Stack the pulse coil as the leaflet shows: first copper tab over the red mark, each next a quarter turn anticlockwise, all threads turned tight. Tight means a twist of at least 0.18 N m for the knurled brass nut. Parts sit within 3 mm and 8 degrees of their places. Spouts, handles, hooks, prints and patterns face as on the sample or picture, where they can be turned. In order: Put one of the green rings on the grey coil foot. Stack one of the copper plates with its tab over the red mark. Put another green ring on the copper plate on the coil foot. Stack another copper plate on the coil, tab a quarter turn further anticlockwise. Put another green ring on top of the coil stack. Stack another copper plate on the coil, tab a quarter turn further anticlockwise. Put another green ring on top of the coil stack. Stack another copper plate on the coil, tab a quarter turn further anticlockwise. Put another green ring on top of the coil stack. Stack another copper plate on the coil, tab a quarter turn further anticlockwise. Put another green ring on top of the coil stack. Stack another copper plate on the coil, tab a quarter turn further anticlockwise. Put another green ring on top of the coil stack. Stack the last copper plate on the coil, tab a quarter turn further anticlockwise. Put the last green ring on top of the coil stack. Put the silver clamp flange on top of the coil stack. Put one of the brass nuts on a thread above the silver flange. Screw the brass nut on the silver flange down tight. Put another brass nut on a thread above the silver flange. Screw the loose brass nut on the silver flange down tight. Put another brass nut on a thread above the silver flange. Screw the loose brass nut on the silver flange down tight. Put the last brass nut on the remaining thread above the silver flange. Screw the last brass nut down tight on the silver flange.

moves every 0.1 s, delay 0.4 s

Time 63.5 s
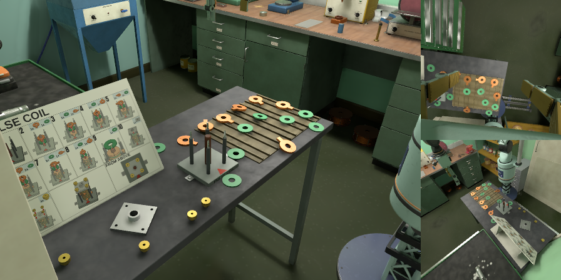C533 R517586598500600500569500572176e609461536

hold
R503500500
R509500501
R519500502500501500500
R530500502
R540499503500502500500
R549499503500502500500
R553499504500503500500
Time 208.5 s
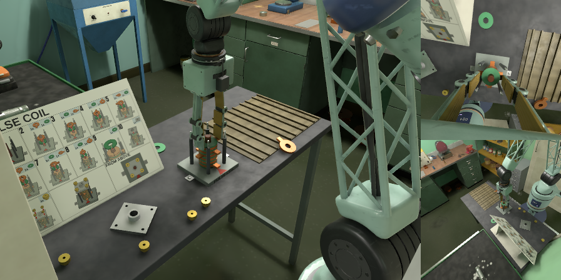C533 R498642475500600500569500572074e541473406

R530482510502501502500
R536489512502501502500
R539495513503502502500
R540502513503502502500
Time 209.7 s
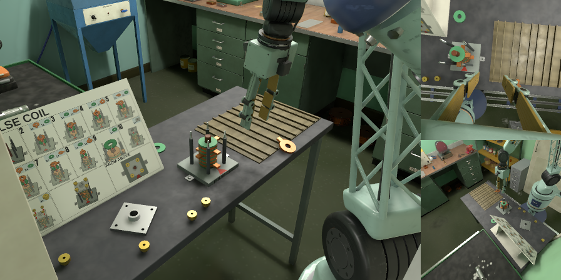C533 R536634488488599509573503569074e563467397

R537529512503502501500
R532525510503501500500
R525519507503501500500
R517513505
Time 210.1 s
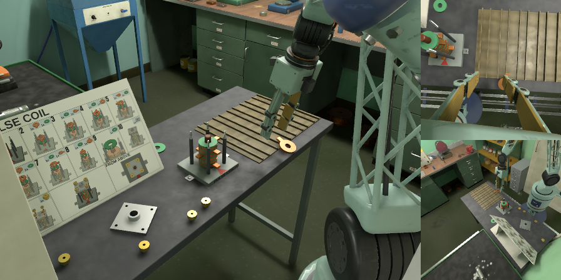C533 R553647493483597514575503566074e569470408

R510510503501501499500
R504506501
R501503500
hold
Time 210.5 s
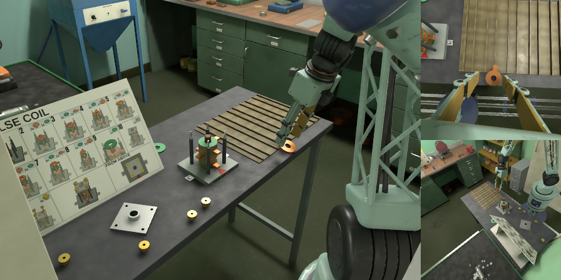C533 R565657497480596518575504566074e577474420

hold
hold
R499503500
R499506501500501500500
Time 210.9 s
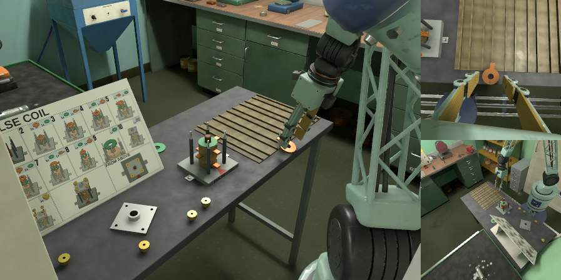C533 R567659498481596518576503565074e578476422

R498511502
R498513502
R498512502
R499507501
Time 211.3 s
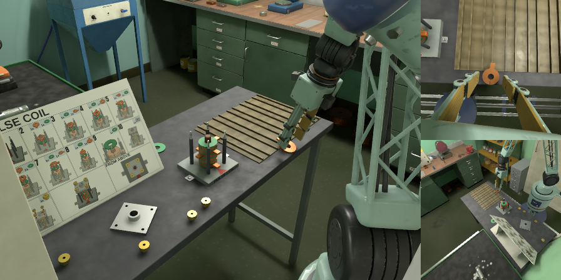C533 R567660498481596518576503565074e578476423

hold
R500501500
hold
hold
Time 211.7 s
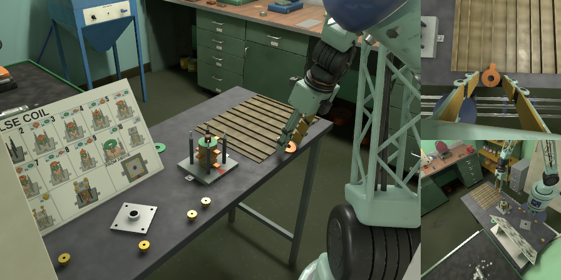C533 R566664499481596518576503565074e578478428

R500500500500500500472
hold
hold
hold
hold
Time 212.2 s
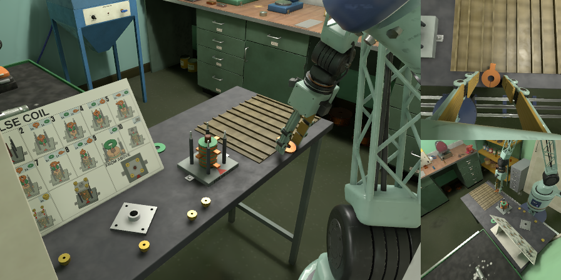C533 R566665499481596519576503565074e578479429

hold
hold
hold
hold
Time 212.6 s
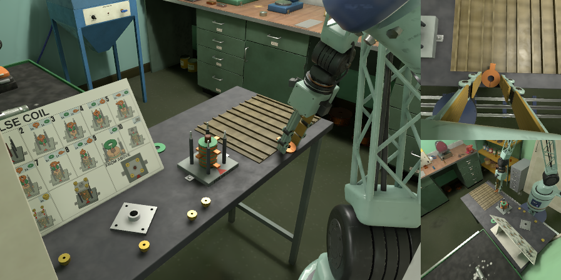C533 R566665499481596519576503565057e578479429

hold
R499497500
R498493500
R494487498499500499500
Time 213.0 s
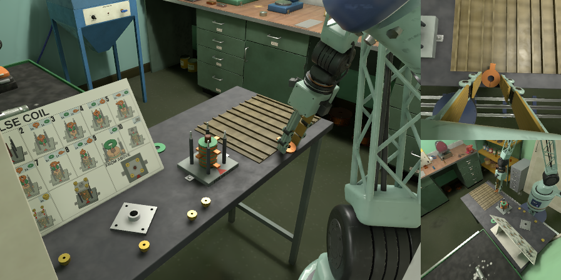C533 R566665499481596519576503565056e578479429

R489481496499499499500
R480473493498499498500
R473469491498499498500
R466466489497498498500
R461465487497498498500
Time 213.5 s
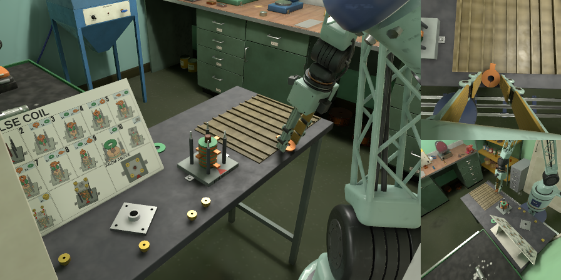C533 R565662499481597518576503565056e577477426

R458464486497498498500
R458465486497498498500
R458470486496497499500
R458476486496497499500
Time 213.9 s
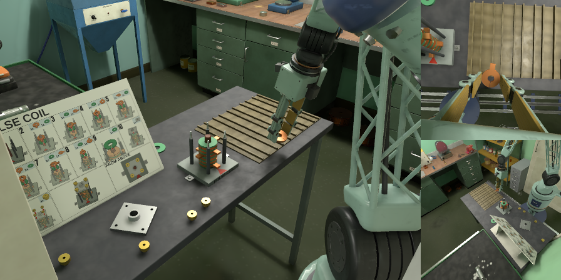C533 R554650495485598515575501566056e569472412

R458483486496498499500
R457487486496498499500
R457494486496498499500
R458498486496498499500
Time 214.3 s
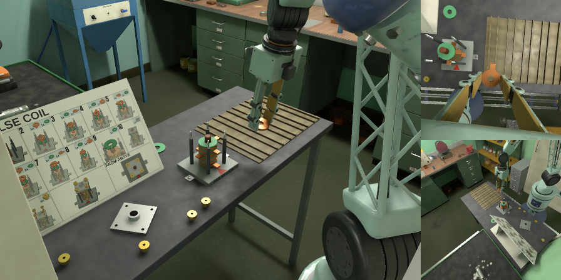C533 R537635489491599511574499568056e562467398

R459502486496498499500
R461503486496498500500
R466509488496498500500
R473512491497498500500
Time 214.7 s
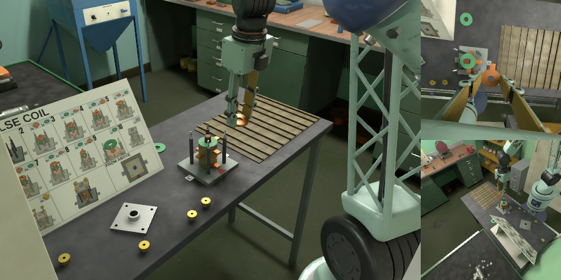C533 R519629483496600507572498570056e556467395

R481513494
R489510495498500501500
R495506497
hold
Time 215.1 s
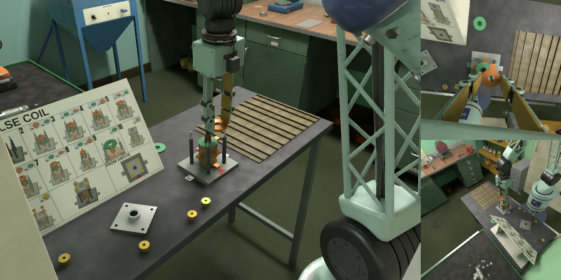C533 R503631478500600502570498572056e548469398

R500501500
hold
hold
hold
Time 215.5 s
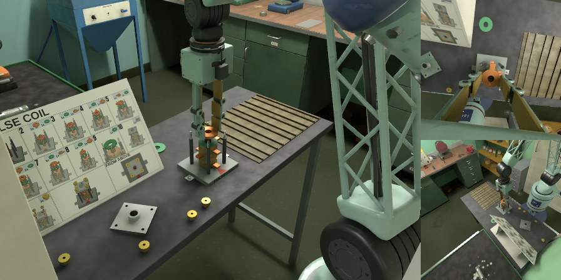C533 R498635476501600500569499572056e543471402

R499501500500499500500
R499503500
R500505500
R500507500
R500510500
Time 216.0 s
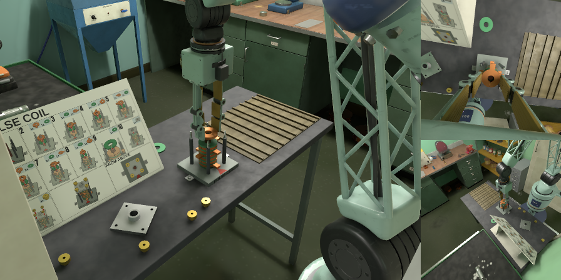C533 R498636476500600500569500572056e543471402

R500513500
R500510500
R500505500
hold
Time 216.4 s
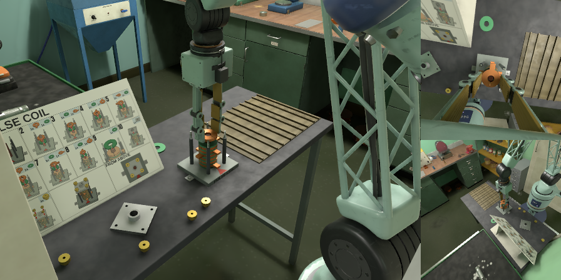C533 R497638476500600500569500573056e542471404

hold
R500501500500499500511
hold
hold
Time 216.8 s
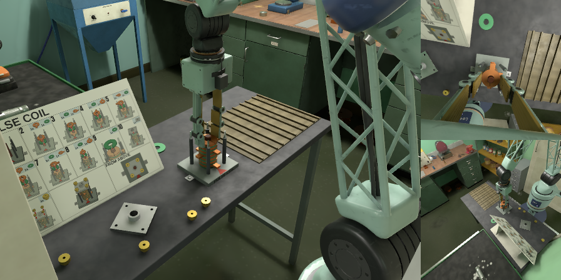C533 R497642476500600500569500573056e541473406

hold
hold
hold
R500497500500501500507
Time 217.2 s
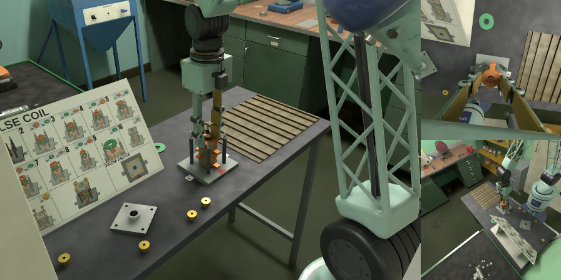C533 R497642476500600500568500573062e541473406

R500492500
R499485500500499500500
R497479501500497500500
R493474505500494501500
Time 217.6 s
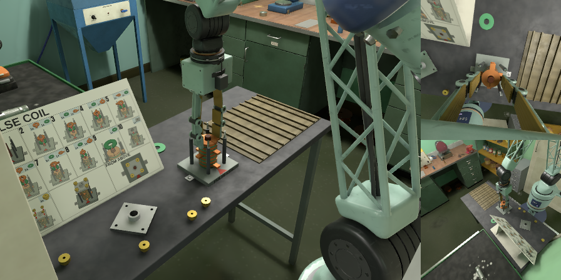C533 R497642476500600500568500573071e541473406

R488474508500490501500
R482480512500485501500
R476488515500480501500
R470500519500476501500
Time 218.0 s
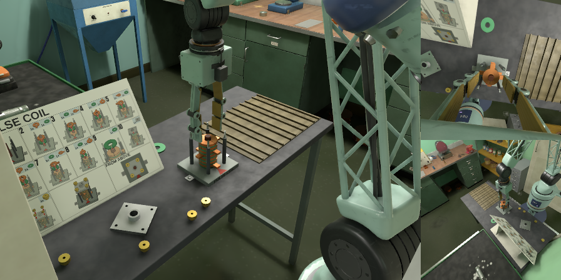C533 R496635476500600500566500575074e543471403

R467512521500473502500
R465522522500472502500
R466528522500472503500
R465534522501472503500
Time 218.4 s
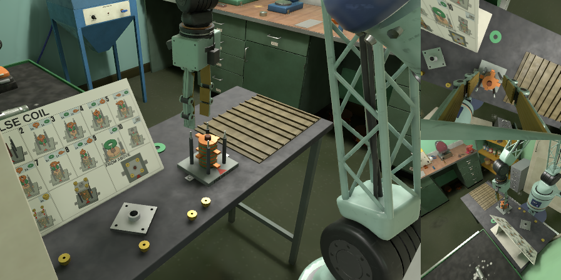C533 R488627482499600500546500589074e542471402

R467537522501472503500
R467538520501473503500
R470538519502476504500
R475533515502480504500
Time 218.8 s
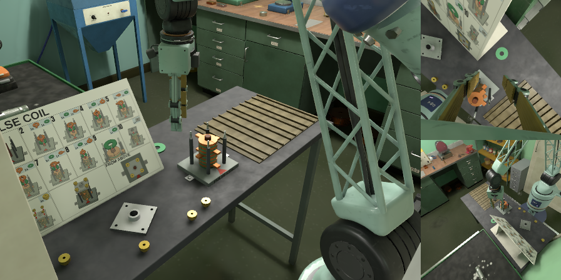C533 R473637491497600498506502600074e531478415

R482527512502485503500
R488520508501490502500
R493514504501494502500
R497508502
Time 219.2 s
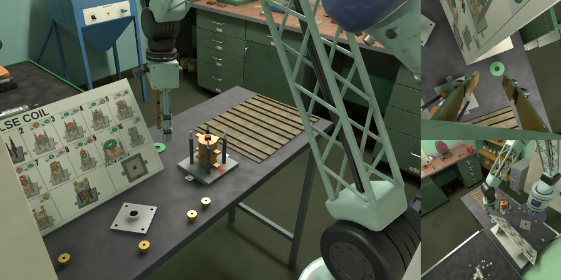C533 R460653499496600496468502595074e518489429

hold
R500502500
hold
hold
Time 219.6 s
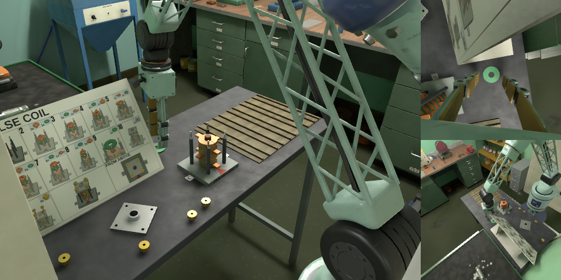C533 R455660502495600496455501589074e512495436

hold
R500500501500496500500
R500500501500492500500
R500502501500489500500
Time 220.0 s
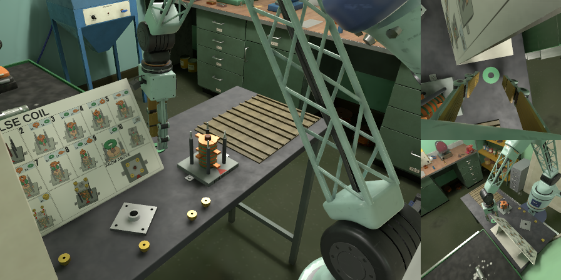C533 R455661502494600497456500590074e512496436

R500504500500489500500
R499509500500492500500
R499511500
R499511500
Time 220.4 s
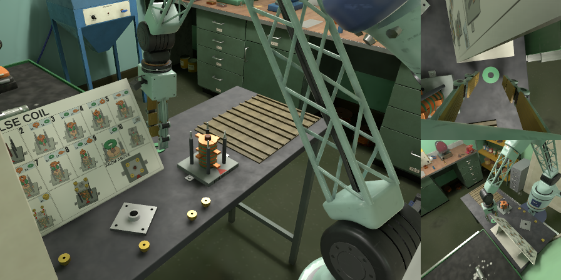C533 R455661502494600496449500586074e512496436

R500508499
hold
R500501500
hold
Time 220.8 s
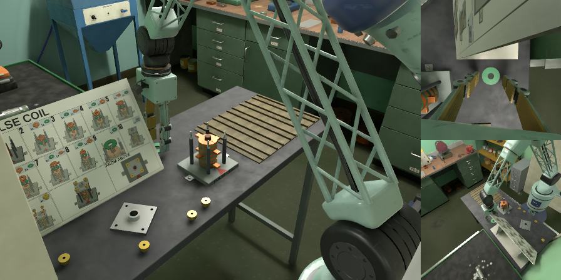C533 R455665502495600496441500581074e511498438

hold
R500500500500500500472
hold
hold
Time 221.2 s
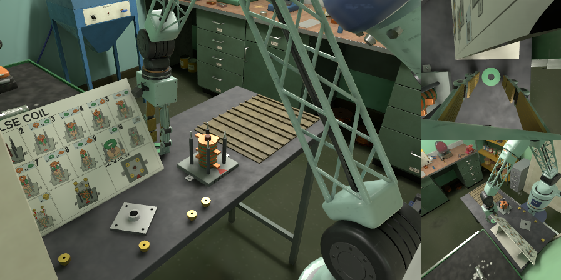C533 R455666502495600496441500581074e510498439

hold
hold
hold
hold
hold
